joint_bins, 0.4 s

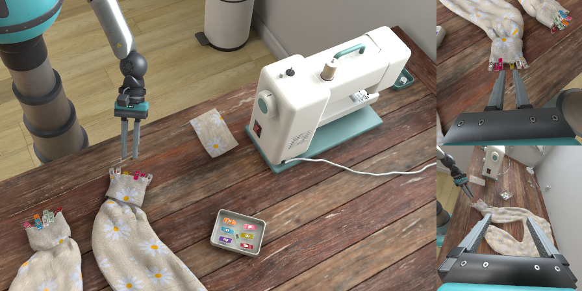R joints 47 45 -31 105 107 -81 110, 399 -60 444, 0 82 -57, 90 25 35, 80. L joints -52 -7 19 108 -113 30 -78, 151 215 49, 68 -13 -72, -19 -98 0, 16. Torso joints 399. Camera 810 302 1136, -52 12 -85, 12 99 6

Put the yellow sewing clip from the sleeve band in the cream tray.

128 128 128 128 128 128 128 255 137 132 125 111 137 121 117 52 128
